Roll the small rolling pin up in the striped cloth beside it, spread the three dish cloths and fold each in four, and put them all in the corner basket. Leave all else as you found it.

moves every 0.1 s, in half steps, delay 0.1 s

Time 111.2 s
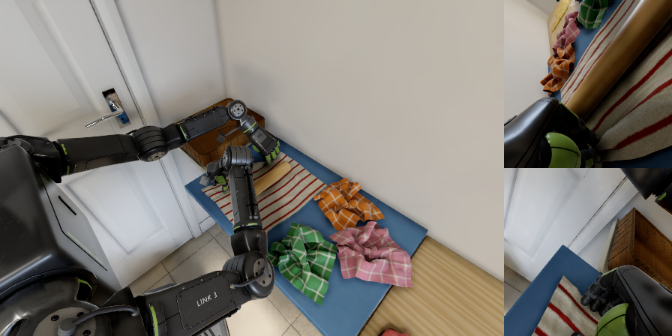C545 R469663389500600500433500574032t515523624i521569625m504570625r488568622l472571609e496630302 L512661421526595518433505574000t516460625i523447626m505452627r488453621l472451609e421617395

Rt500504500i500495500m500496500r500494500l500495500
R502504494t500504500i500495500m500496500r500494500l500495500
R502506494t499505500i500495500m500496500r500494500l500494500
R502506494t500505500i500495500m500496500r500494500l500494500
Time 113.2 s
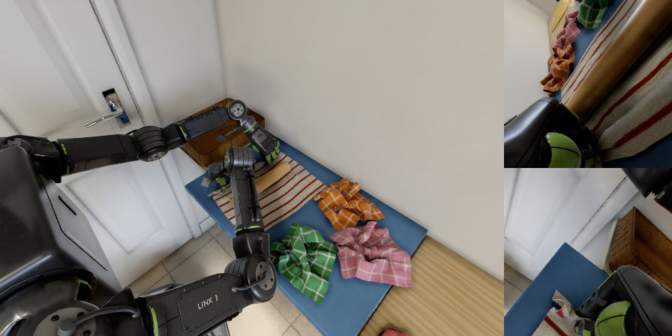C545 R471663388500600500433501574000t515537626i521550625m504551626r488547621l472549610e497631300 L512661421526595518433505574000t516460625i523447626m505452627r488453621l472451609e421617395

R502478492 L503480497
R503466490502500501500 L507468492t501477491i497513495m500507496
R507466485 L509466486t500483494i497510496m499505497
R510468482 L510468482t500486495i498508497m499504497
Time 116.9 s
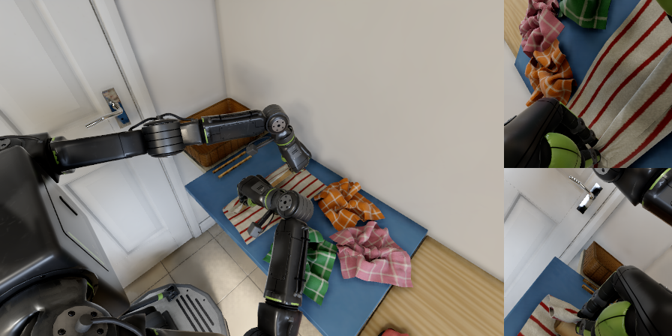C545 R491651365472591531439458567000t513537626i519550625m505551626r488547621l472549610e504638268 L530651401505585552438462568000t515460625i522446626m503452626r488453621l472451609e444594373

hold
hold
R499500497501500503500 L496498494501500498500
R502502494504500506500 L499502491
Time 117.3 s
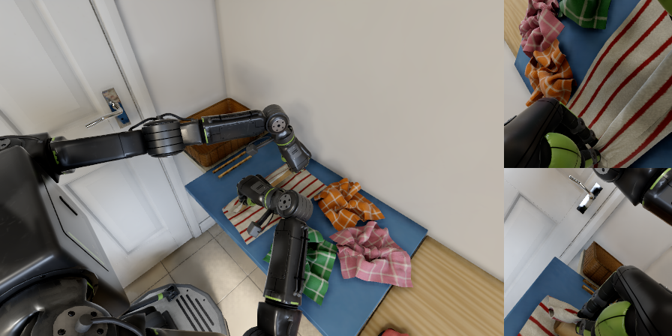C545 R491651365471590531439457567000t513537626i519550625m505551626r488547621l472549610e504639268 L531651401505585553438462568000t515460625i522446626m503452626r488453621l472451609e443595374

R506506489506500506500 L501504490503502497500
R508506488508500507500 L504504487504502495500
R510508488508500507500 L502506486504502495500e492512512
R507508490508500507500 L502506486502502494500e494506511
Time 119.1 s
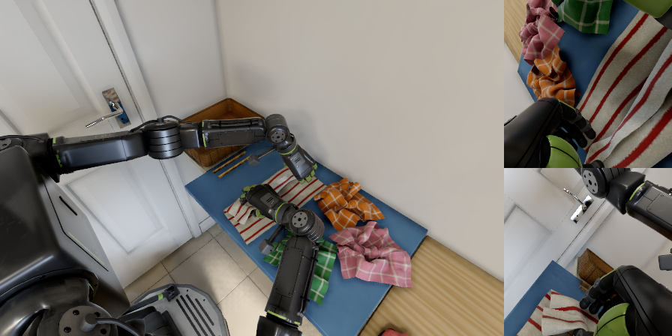C545 R495653360464585539443447563030t515524624i521569626m504569625r488567621l472571610e501641262 L534653396511583555437462568029t515476624i521430626m504432625r488433621l472429609e443596376

R499496496
R499496497 L497496497
L497496497
hold
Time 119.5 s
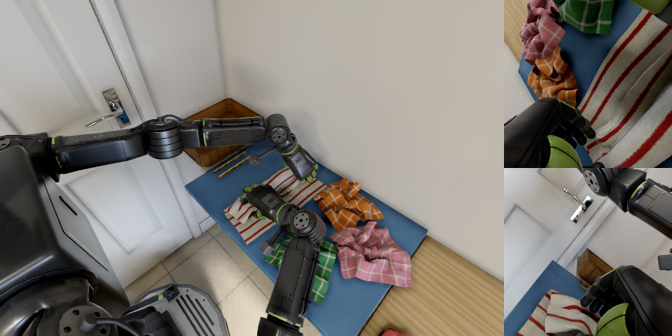C545 R495653359464585539443447563031t515524624i521569626m504570625r488570621l472572609e501641262 L535653395511583555437463568031t515476624i521431625m504431626r488430622l473429609e443596375

R498498499
hold
hold
hold
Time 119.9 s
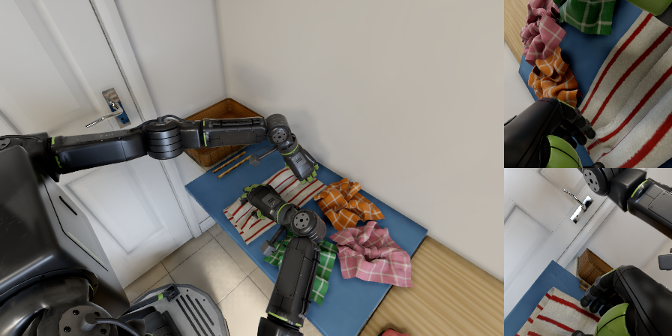C545 R496653359464585539443447563031t515524624i521569626m504570625r488570621l472572609e501641262 L535653395511583555437463568031t515476624i521431625m504431626r488430622l473429609e443596374

hold
L492496499
hold
L494498500
hold
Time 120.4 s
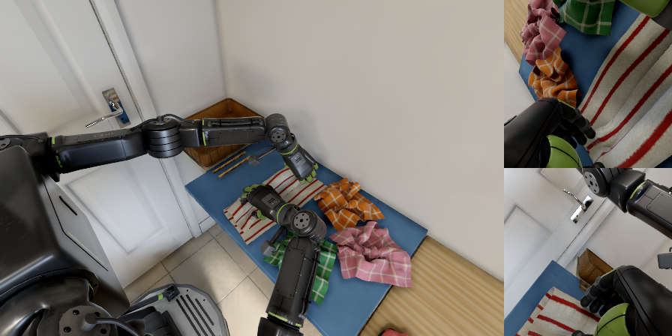C545 R496653359464585539443447563031t515524624i521569626m504570625r488570621l472572609e501641262 L534653395511583555437463568031t515476624i521431625m504431626r488430622l473429609e443596376

hold
R498490499 L492482498496500499500
R499484497 L490468497491500495500e485488535
R501476496 L486452498485498493500e477480547
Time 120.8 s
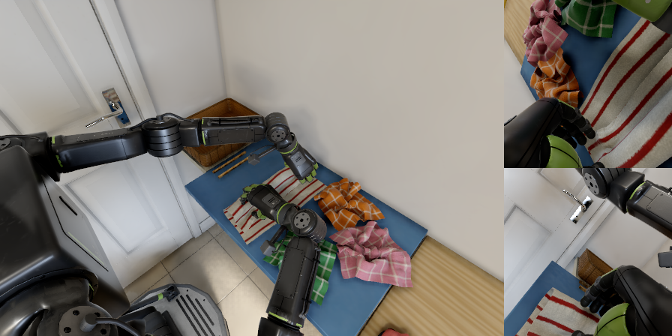C545 R496651359464585539443447563031t515524624i521569626m504570625r488570621l472572609e502641262 L534650395512584553437466570031t515476624i521431625m504431626r488430622l473429609e441595379

R501472496 L482448498482498492500e475476551
R502470494 L470452507481498494500
R502472494 L458464520484498499500
R506474496 L451468528483498501500
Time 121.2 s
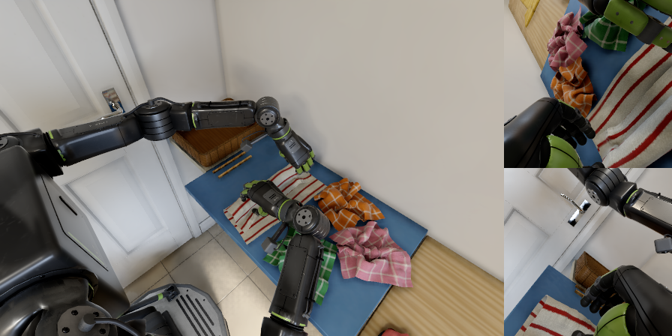C545 R497646358464585539443447563031t515524624i521569626m504570625r488570621l472572609e503639261 L529640396515589542435477572031t515476624i521431625m504431626r488430622l473429609e433591392

R511476499 L449470528483498501500
R515478500 L449472528483498501500
R516478503 L452472527485498501500
R518480502 L451472528485498501500
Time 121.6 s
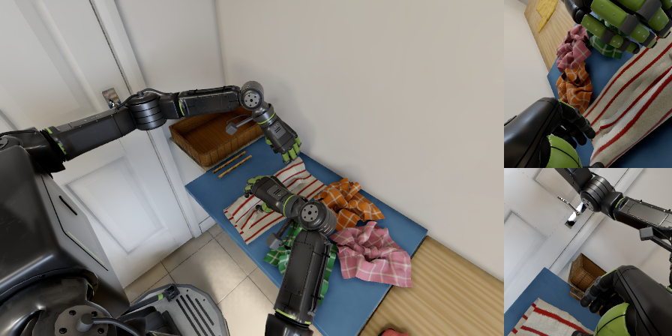C545 R500642358464585539443447563031t515524624i521569626m504570625r488570621l472572609e505637263 L519635402514594531434486574031t515476624i521431625m504431626r488430622l473429609e424592402

R520480502 L449472528485498501500
R520482504 L449472528483498501500
R518482504 L452472527483500501500
R516482503 L456474526485500501500
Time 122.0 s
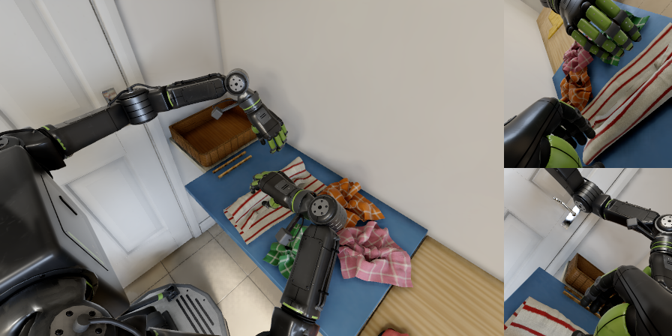C545 R505638359464585539443447563031t515524624i521569626m504570625r488570621l472572609e508634265 L508629407514597520433494574031t515476624i521431625m504431626r488430622l473429609e415592409

R516482501 L459476523487498502500e473490519
R513486500 L467482517489498501500e481492515
R508490501 L475484513493500502500
L486490506496500501500
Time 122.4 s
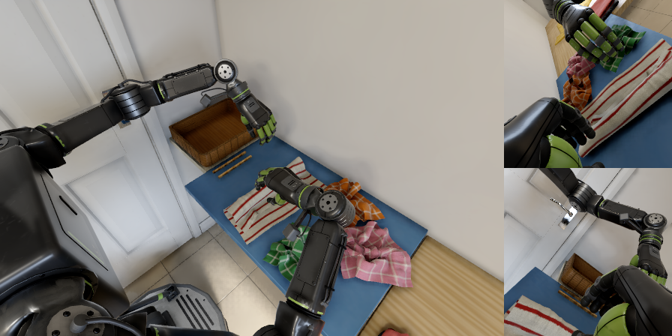C545 R508635359464585539443447563031t515524624i521569626m504570625r488570621l472572609e509632266 L502625411513598512433499574031t515476624i521431625m504431626r488430622l473429609e410591412

hold
R498498499
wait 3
R499498497 L498498499
L501500498
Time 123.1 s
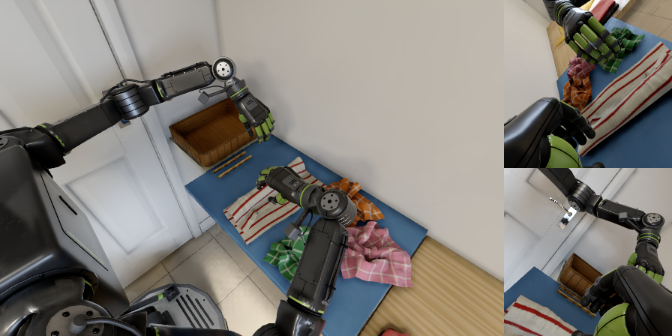C545 R508635360464585539443447563031t515524624i521569626m504570625r488570621l472572609e509632267 L501625411513599512433500574031t515476624i521431625m504431626r488430622l473429609e409591412

hold
L498498499
hold
hold
R498500508496500494500t500489500i500511500m500511500r500512500l500512500 L492496504500496500500
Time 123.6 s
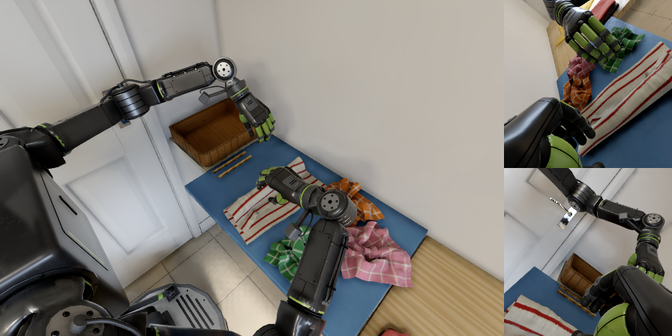C545 R508635359464585539443447563031t515524624i521569626m504570625r488570621l472572609e509632267 L501625411513599512433500574031t515476624i521431625m504431626r488430622l473429609e409591412

R498502518490500491500t500485500i500516500m500516500r500514501l501516500 L486494510500492500500
R497502530485500487500r500514500 L479492519500490500500
R495504536480500483500t500493500 L476492524500486500500
R495506541479500481500l500501500 L475492526500486500500
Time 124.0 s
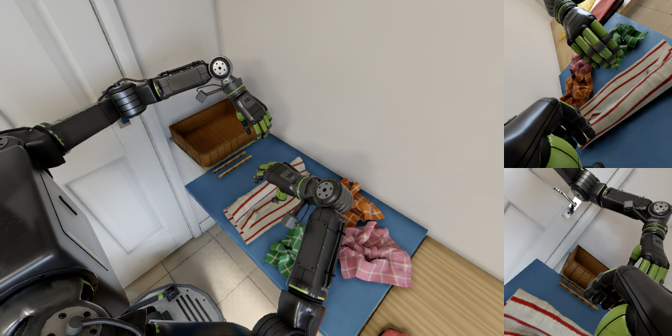C545 R508637365472591530439459568060t515510624i521585626m504585625r487585622l473588609e511628273 L498624415512599512427500568031t515476624i521431625m504431626r488430622l473429609e405591414

R496506539479500479500 L475490526500486500500
R496506539479500479500 L476490524500484500500
R496504539481500481500 L476490524500484500500
R496506539481500481500 L476490524500486500500
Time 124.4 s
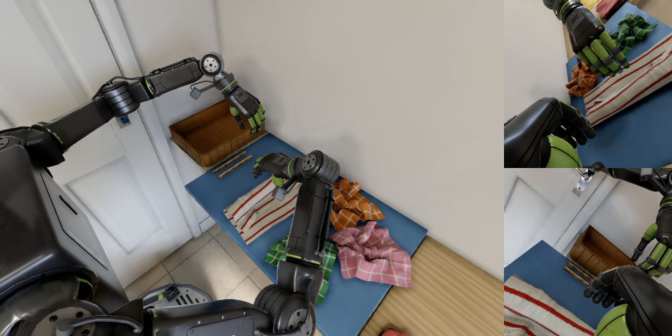C545 R509639373486598515434480572062t515508625i521585626m504585625r487586621l473588609e512621284 L493622421510599514420500560031t515476624i521431625m504431626r488430622l473429609e399591417

R497508537479500481500 L476490524500486500500
R493510534479500481500 L476492522500486500500
R491512529481500481500 L477494520500484500500
R490516526481500479500 L479494521502484501500
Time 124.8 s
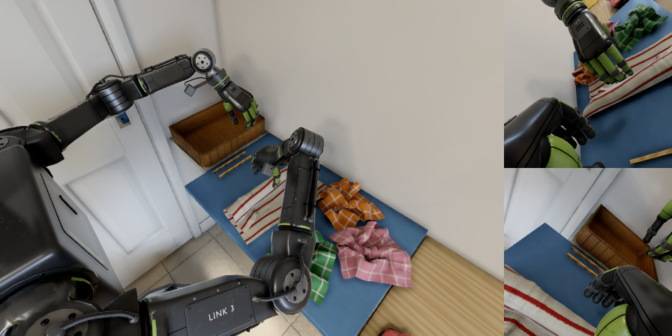C545 R508642380500600499432500574062t515508625i521585626m504585625r487586621l473588609e511614296 L488621426509599514414500551031t515476624i521431625m504431626r488430622l473429609e393590419

R489516528481500481500 L479494519502486501500
R490512526481500481500 L482494517500486500500e484492505
R491512522484500484500 L483494513500488500500e482492505
R493510517487500488500 L486494512500490500500
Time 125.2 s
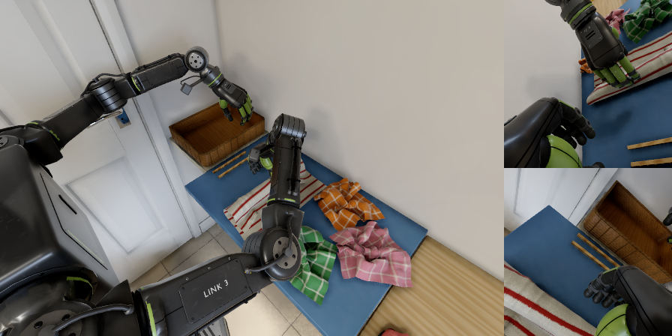C545 R507645386513598485434520572062t515508625i521585626m504585625r487586621l473588609e507608306 L484620430507599516409500541031t515476624i521431625m504431626r488430622l473429609e389589420

R494508511490500491500 L489496507500492500500
R498500506496500494500 L495496503
hold
hold
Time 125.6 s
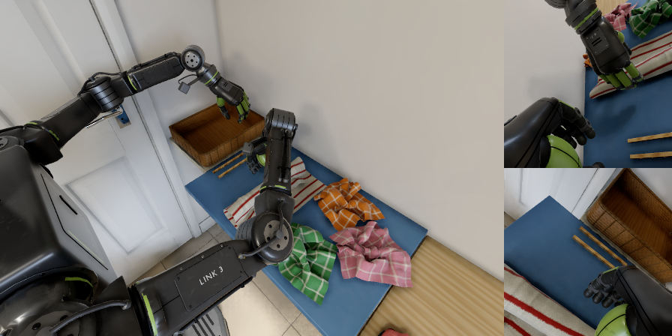C545 R506646387517597480435526571062t515508625i521585626m504585625r487586621l473588609e505607310 L483620432507599516408500538031t515476624i521431625m504431626r488430622l473429609e387589420

hold
hold
hold
R500498494 L502496494
hold
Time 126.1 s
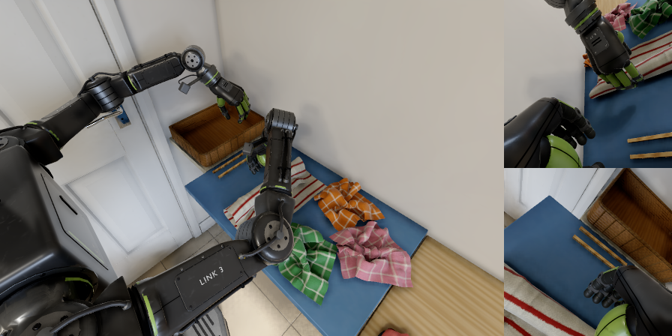C545 R506646387517597481435526571062t515508625i521585626m504585625r487586621l473588609e505607310 L483620432507599516408500538031t515476624i521431625m504431626r488430622l473429609e387589420

hold
hold
R501504496 L499498497
R502512494
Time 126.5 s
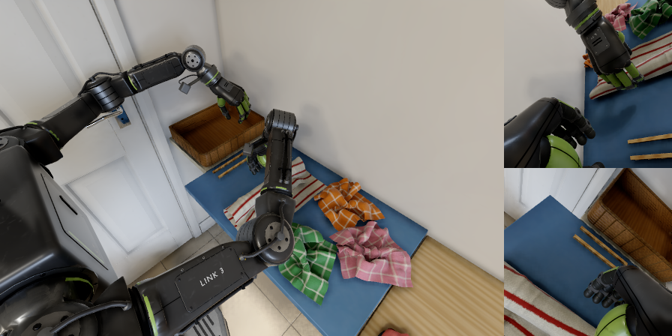C545 R507647387517597481435526571062t515508625i521585626m504585625r487586621l473588609e505607309 L483620431507599516408500538031t515476624i521431625m504431626r488430622l473429609e388589420

R504520493
R504526493
R505528491
R505530491
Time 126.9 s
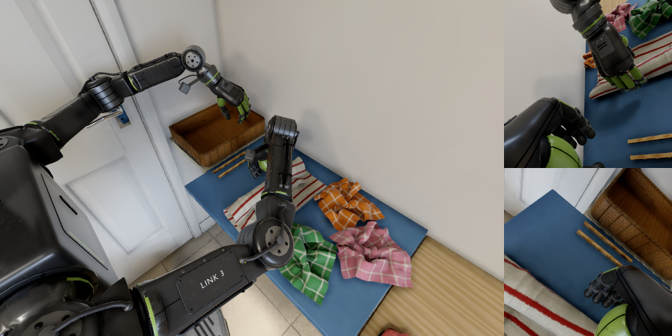C545 R508653386517597481435526571062t515508625i521585626m504585625r487586621l473588609e505610308 L483620431507599516408500538031t515476624i521431625m504431626r488430622l473429609e387589420

R505528491
R505528491
R505522491
R504514493
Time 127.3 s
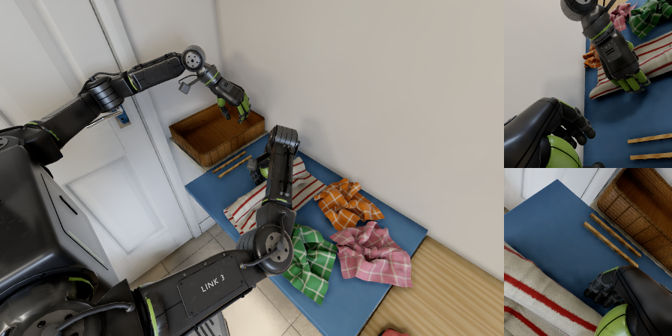C545 R508658385517597481435526571062t515508625i521585626m504585625r487586621l473588609e505612307 L483620431507599516408500538031t515476624i521431625m504431626r488430622l473429609e387589420

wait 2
R499498497
hold
Rt500505500i500497500m500495500r500495500l500496500
hold
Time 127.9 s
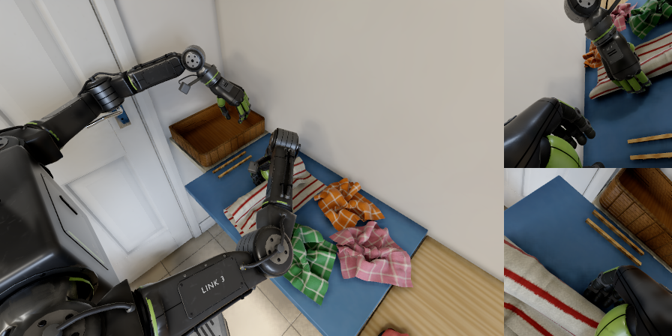C545 R509660384517597481435526571062t515509625i521585626m504585625r487586621l473588609e505613306 L483620431507599516408500538031t515476624i521431625m504431626r488430622l473429609e387589420

Ri500496500m500495500r500495500l500496500
Rt500504500i500496500m500495500r500495500l500496500
Rt500504500i500496500m500495500r500495500
Rt500504500i500495500m500495500r500495500l500496500
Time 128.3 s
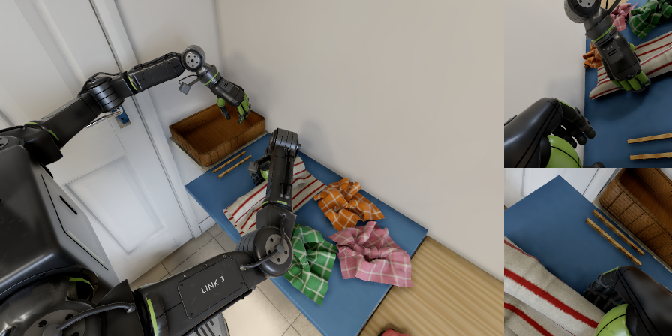C545 R509660384517597481435526571049t515515625i521580626m504577625r487578621l473581610e505613306 L483620432507599516408500538031t515476624i521431625m504431626r488430622l473429609e387589420

Rt500504500i500495500m500495500r500495500l500497500
Rt500504500i500494500m500495500r500495500l500497500
Rt500504500i500494500m500495500r500495500l500496500
Rt500505500i500493500m500495500r500495500
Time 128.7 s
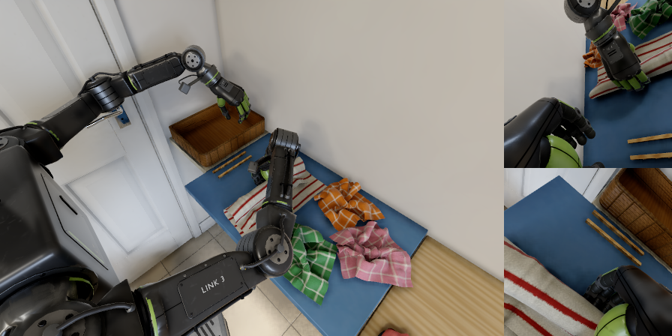C545 R509660384517597481435526571042t515517625i521574626m504574626r488573621l473577610e505613306 L483620432507599516408500538031t515476624i521431625m504431626r488430622l473429609e387589420

Rt500502500i500493500m500494500r500495500l500496500
Rt500502499i500492499m500494499r500495500l500496500
Ri500491499m500493499r500495500l500496500
Rt500503499i500491499m500493499r500494500l500496500
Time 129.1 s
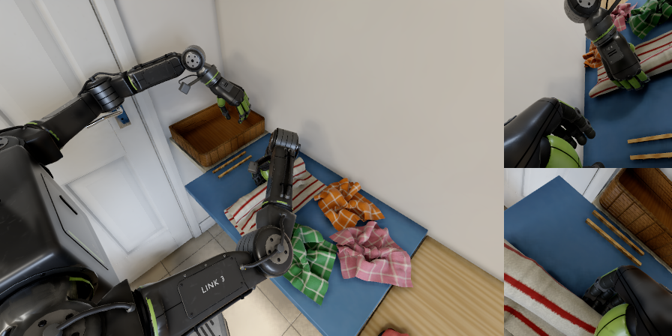C545 R509660384517597481435526571041t515513625i521570626m504570626r487568622l472572610e505613306 L483620432507599516408500538031t515476624i521431625m504431626r488430622l473429609e387589420

Rt500503500r500494500l500495500
Rt500504500i500497499m500494500r500494500l500495500
Rt500504500m500494500r500494499l500494500
Rm500494499r500493499l500494500
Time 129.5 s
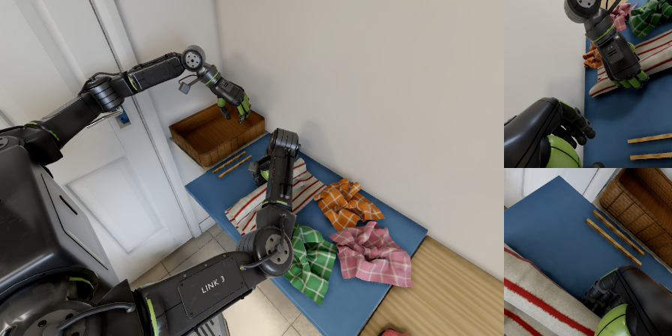C545 R509660384517597481435526571041t515509625i521566626m503565626r487563623l472566610e505613306 L483620431507599516408500538031t515476624i521431625m504431626r488430622l473429609e387589420

Rm501492499r500493499l500494500
Rt499505500m501492499r501493499l500494500
Rt499506500m500497499r501497499l500497500
Rt499515499i500495499m500496497r501498499
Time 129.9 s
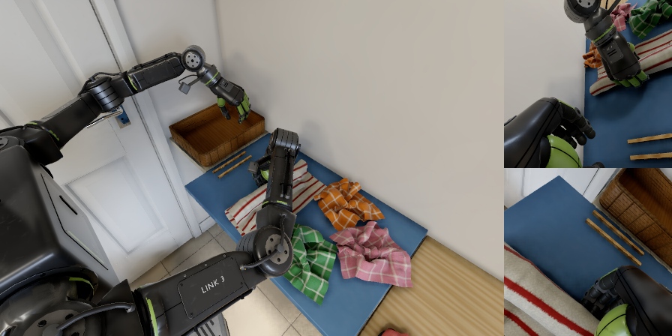C545 R509660384517597481434526571042t516507625i521565625m504562627r487559623l472559610e505613306 L483620431507599516408500538031t515476624i521431625m504431626r488430622l473429609e387589420

Rt500524497i500491497m500494496r500498499
Rt501530496i499489497m501492497
Rm501491497
Ri499488497r501495498l500499500
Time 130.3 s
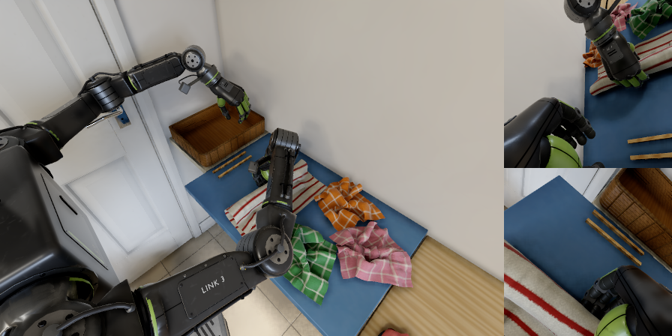C545 R509660384517597481435526571040t516509625i521564625m504563626r487560622l472559610e505613306 L483620431507599516408500538031t515476624i521431625m504431626r488430622l473429609e387589420

Rt501530495m500490496
Ri500487496
Rl501499500
hold
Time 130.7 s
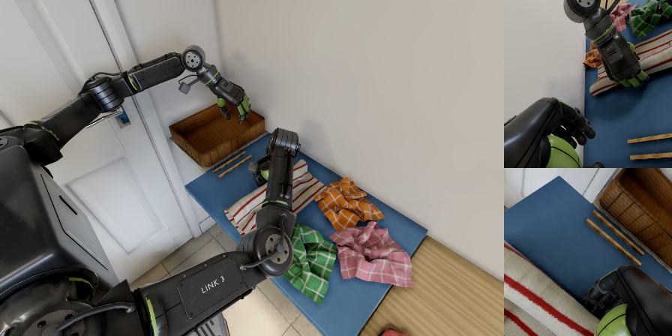C545 R509659384517597481434526571039t516509625i521564625m504562626r488560622l472558610e505613306 L483620431507599516408500538031t515476624i521431625m504431626r488430622l473429609e387589420

R499496497504500501500m501490497r500496498
R499488497507500504500e507496492
R498480499512502510500m501489496l500499500
R497472503515500513500t500530495i499486496
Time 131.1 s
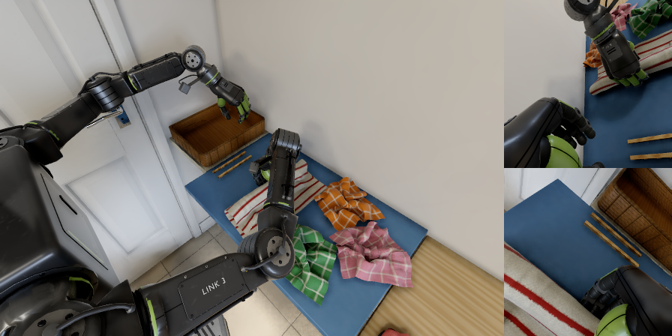C545 R509658384515597484434522572037t517510625i521563625m504562627r487558621l473557610e505613305 L483620432507599516408500538031t515476624i521431625m504431626r488430622l473429609e387589420

R493476502516500516500t500526495m500489496r500499500l500498500
R490482505516500516500t500517498i500492499m500492498l500497500
R489490507516500516500t500509499i500496500m500494499l500496500
R491490510518500516500t500505500i500496500m500495500l500496500
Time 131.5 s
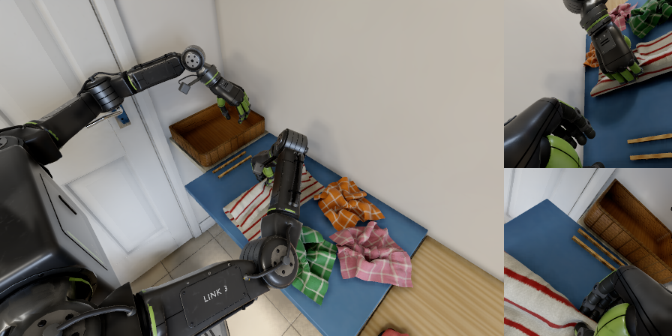C545 R507653387503600497433505574003t516534622i521552623m504552624r487556621l473554610e507615302 L483620431507599516408500538031t515476624i521431625m504431626r488430622l473429609e387589420

R489490507518500516500t500507498i500494498m500494499l500495499
R489488507519500514500t501509498i500493498m500494499r500499500
R489486507518500516500t501510497i500492498m500494499
R489486509516500516500t501511497i499491498m501494499
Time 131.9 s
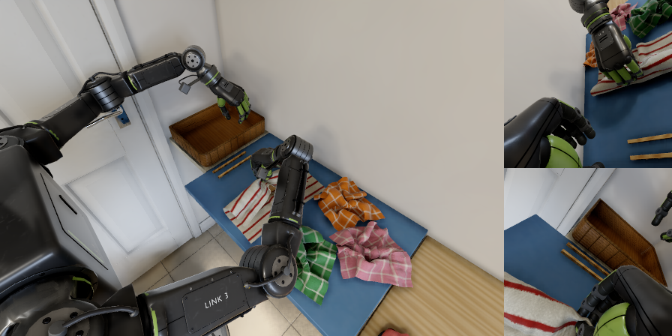C545 R504651390491599510433487573000t516536622i521549624m504546624r487556621l472549609e506619299 L483620431507599516408500538031t515476624i521431625m504431626r488430622l473429609e387589420

R491486510516500516500t501514496i499489497m501494498r500499500
R491486510519500514500t501515495i499489496
R489488507519500514500t501516494i499488495
R487490508516500516500t501517494r500499500
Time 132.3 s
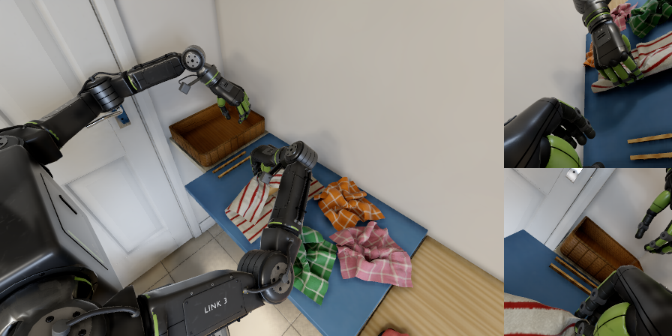C545 R502649392480596522436471571000t516535623i524547625m504545625r487555621l472549609e505623298 L483620431507599516408500538031t515476624i521431625m504431626r488430622l473429609e387589420

R486490512516500516500
R482494515516500516500
R482494517519500514500r500499500
R480494517519500514500
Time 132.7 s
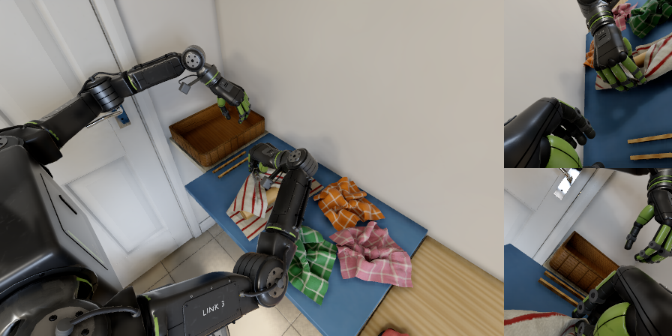C545 R498648396471590532439457567000t516536623i526546624m504545625r487554621l472549609e502625299 L483620431507599516408500538031t515476624i521431625m504431626r488430622l473429609e387589420

R482494517516500516500t501517494
R482496517516500516500r500499500
R482496517517500514500
R483496513515500513500
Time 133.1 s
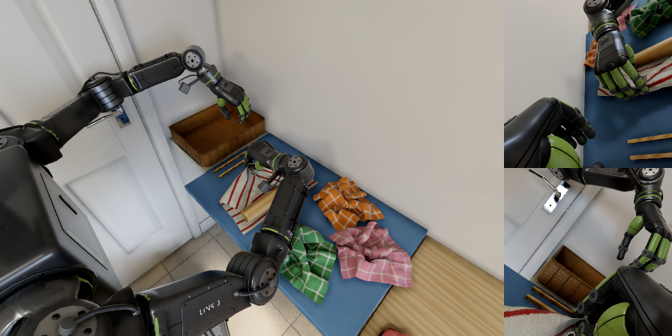C545 R494647401460581544446441560000t516536623i526546624m504545625r487553621l472549609e497630301 L483620431507599516408500538031t515476624i521431625m504431626r488430622l473429609e387589420

R486496510513500511500r500499500
R489498509510500509500
R492496506506500506500
Rt501517494r500499500
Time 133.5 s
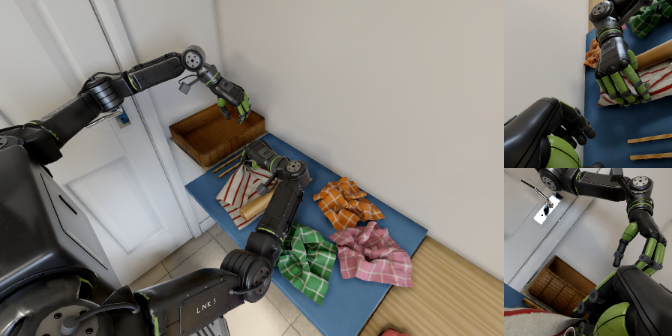C545 R491646404455574549450433555000t516536623i526546624m504545625r487552621l472549609e494631303 L483620431507599516408500538031t515476624i521431625m504431626r488430622l473429609e387589420

hold
Rr500499500
Rr500499500
R499500497499500497500
R496504501495500496500r500499500
R494510504492500493500r501499500
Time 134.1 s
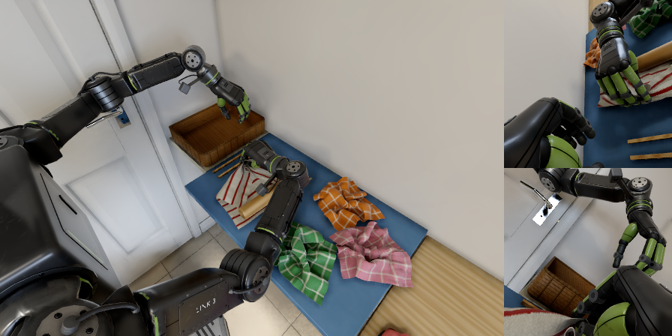C545 R491647404455575549450434555000t516536623i526547624m504545625r487551621l472549609e494631303 L483620431507599516408500538031t515476624i521431625m504431626r488430622l473429609e387589420

R492516506490500491500
R492518506487500488500r500499500
R489520507485500487500
R491520508486500485500
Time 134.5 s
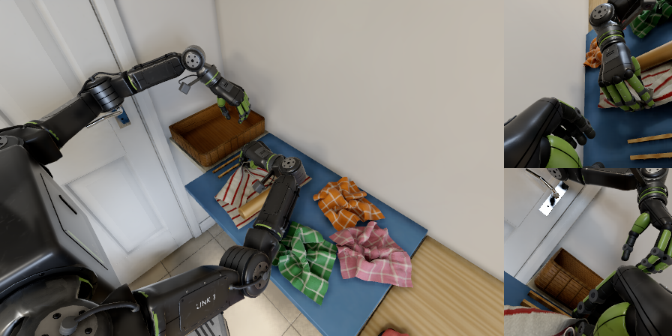C545 R490651406461582542445443561000t516536623i526547625m504545625r488550621l472549609e494629306 L483620431507599516408500538031t515476624i521431625m504431626r488430622l473429609e387589420

R492520504486500485500r500499499
R492520504486500485500
R492522504483500486500
R495518503485500487500
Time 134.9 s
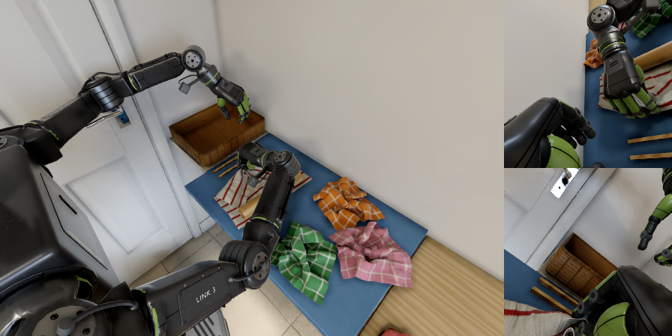C545 R488656407471590532439456566000t516536623i526547625m504545625r488548620l472549609e494626309 L483620431507599516408500538031t515476624i521431625m504431626r488430622l473429609e387589420

R496512501489500488500e505484512
R496508499494500494500
R499502497497500497500
hold
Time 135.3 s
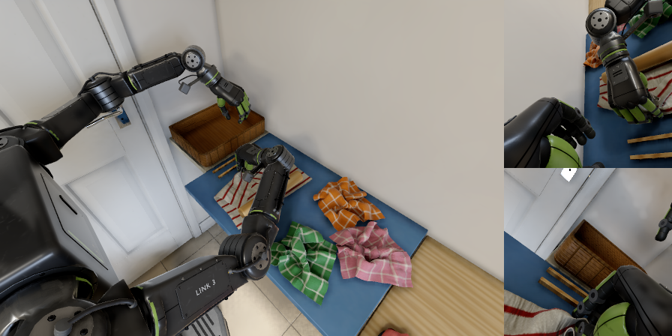C545 R488660407477594525437466569000t516536623i526547625m504545625r488548620l472549609e495624310 L483620432507599516408500538031t515476624i521431625m504431626r488430622l473429609e387589420

hold
hold
Rt501511496i495496498m500502499r500505501l499505501
R499496497t500498500i496509501m500515501r500513502l498513502
Rt499488501i496522501m500526503r500516501l499519501
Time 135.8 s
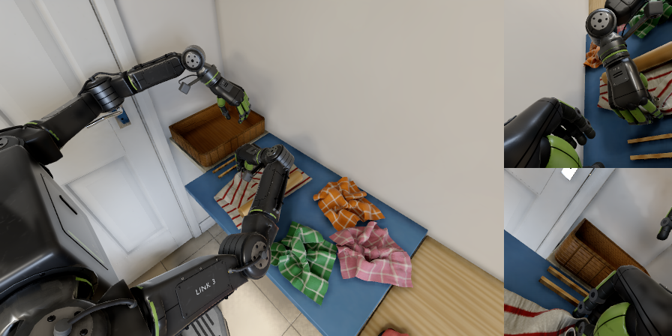C545 R488660407477594525436466569000t515537622i523549625m504550625r488554621l471554610e495624310 L483620431507599516408500538031t515476624i521431625m504431626r488430622l473429609e387589420

Rt500484502i499523501m500519500r500518501l501519500
Ri499517499m500513499l502512499
Rt500495501i499506500m500504499r500507500l501507499
Rt500499500i499501500
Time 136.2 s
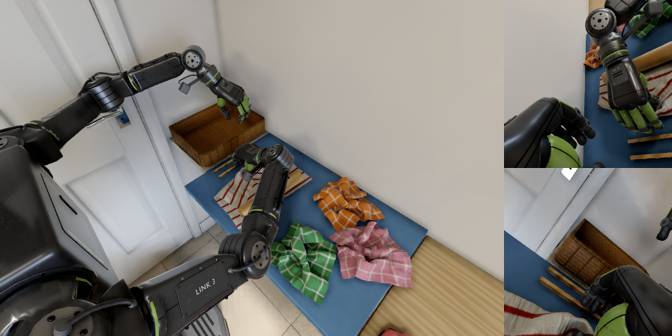C545 R488659407477594525436466569034t515522624i521571625m504571625r488571622l472572610e495624310 L483620431507599516408500538031t515476624i521431625m504431626r488430622l473429609e387589420

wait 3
R501496496
hold
R499494497
R499494497
R499494497
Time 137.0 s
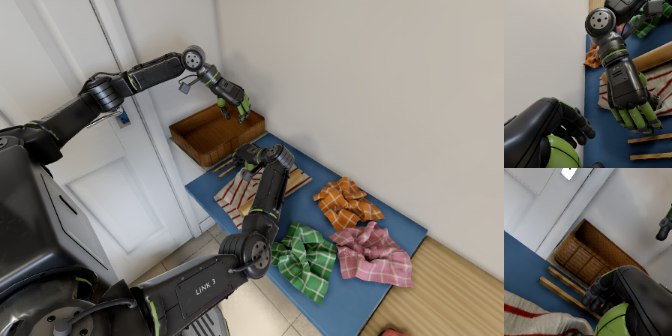C545 R488659407477594525436466569033t515523624i521571626m504571626r488572622l472574609e495624310 L483620431507599516408500538031t515476624i521431625m504431626r488430622l473429609e387589420

hold
hold
hold
R500484494498500499500
